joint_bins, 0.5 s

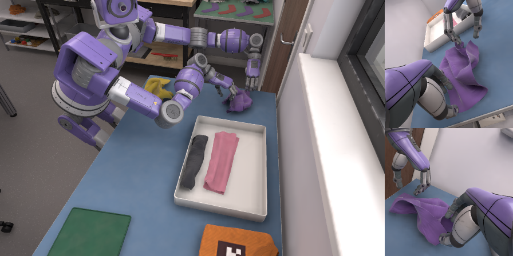R joints 89 -1 -71 96 7 -95 82, 538 151 66, 22 15 -96, 97 -9 21, 34, tips 15 22 124, 21 71 125, 4 71 125, -12 72 122. L joints 101 33 -45 37 90 -90 -83, 631 287 43, 0 0 -100, -17 99 0, 34, tips 15 -24 124, 21 -72 125, 4 -73 125, -13 -73 122. Torso joints 332. Base. Camera 579 -829 762, -15 71 -69, 97 23 3

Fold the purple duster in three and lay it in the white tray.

122 129 126 125 125 135 130 89 128 128 128 128 128 128 128 128 128 128 128 128 127 125 129 117 127 132 117 96 128 128 128 128 130 128 128 130 128 128 128 128 128 128 128 128
